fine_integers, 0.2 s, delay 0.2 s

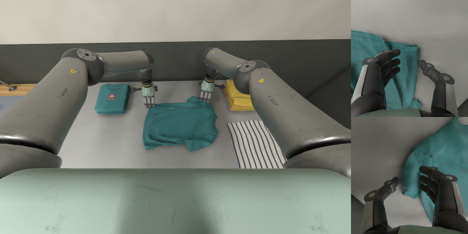R 669 -196 859, -7 1 -100, -97 22 7, 43, tips 0 -31 145, 23 30 147, 0 29 147, -23 29 147. L 624 159 860, -12 0 -99, 99 2 -12, 40, tips 0 30 145, 23 -28 147, 0 -28 147, -23 -29 147. Base. Head 0 60. Camera 125 0 1544, 49 0 -87, 0 -100 0
66874,-19615,85898,19317,-24135,-871,4270,0,-3109,14497,2303,2956,14696,0,2931,14673,-2303,2931,14679,62403,15928,85993,-21356,-21800,1349,4007,0,2955,14467,2303,-2806,14680,0,-2822,14664,-2303,-2859,14655,0,0,0,8,10499

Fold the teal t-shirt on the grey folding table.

67113,-19568,82854,19133,-24334,-845,4312,0,-3136,14498,2303,2897,14694,0,2916,14671,-2303,2917,14677,62494,15640,82954,-21310,-21747,1456,4017,0,2976,14466,2303,-2720,14682,0,-2751,14665,-2303,-2847,14597,-11,-18,-2,17,10473
